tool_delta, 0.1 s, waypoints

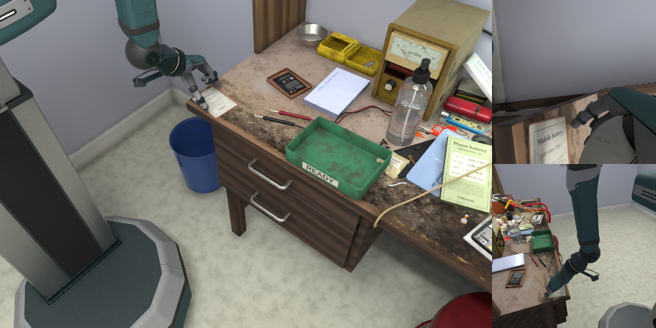R -118 665 812, 49 86 -13, 27 -1 96, 60, tips 16 -8 123, 18 91 127, 6 44 74. Camera 685, -3 76 65, 100 5 0

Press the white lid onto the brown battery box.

R499500498504509507505t499497500i499509499m500500500
